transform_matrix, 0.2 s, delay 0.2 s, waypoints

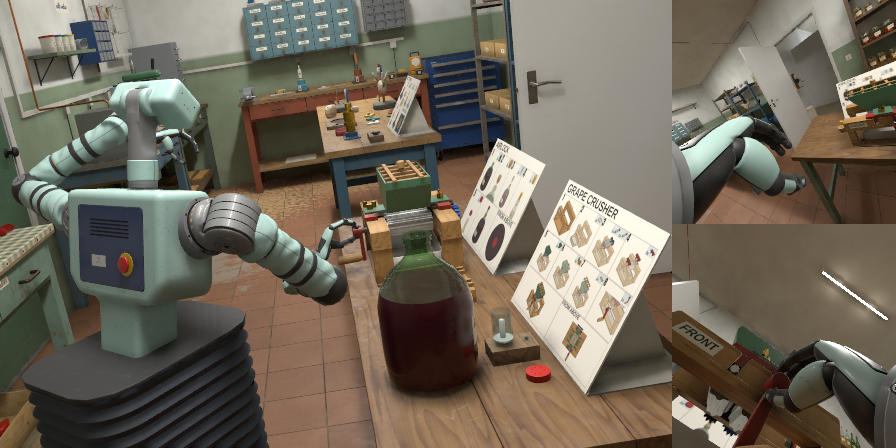R 609 -138 868, 80 -60 -3, -1 -7 100, 18, tips 15 25 105, 19 56 105, 4 56 105. L 448 277 1122, 32 -40 -86, -92 8 -38, 36, tips 13 -15 104, 20 -63 105, 5 -64 106. Base. Camera -803 -1242 1409, 74 61 -27, 60 -79 -15
right matrix: 0.603 -0.008 0.798 0.609 0.796 -0.065 -0.602 -0.138 0.057 0.998 -0.033 0.868; gripper: 0.018; thumb: 0.015 0.025 0.105; index: 0.019 0.056 0.105; middle: 0.004 0.056 0.105
left matrix: -0.216 -0.924 0.317 0.448 -0.912 0.075 -0.404 0.277 0.349 -0.376 -0.858 1.122; gripper: 0.036; thumb: 0.013 -0.015 0.104; index: 0.020 -0.063 0.105; middle: 0.005 -0.064 0.106
base: 0.000 0.000 0.000

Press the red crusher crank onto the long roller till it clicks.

right matrix: 0.607 -0.008 0.795 0.612 0.793 -0.069 -0.606 -0.142 0.059 0.998 -0.035 0.867; gripper: 0.004; thumb: 0.017 0.057 0.090; index: 0.018 0.041 0.100; middle: 0.004 0.042 0.099
left matrix: -0.214 -0.923 0.319 0.449 -0.912 0.072 -0.405 0.276 0.351 -0.378 -0.857 1.121; gripper: 0.035; thumb: 0.013 -0.014 0.105
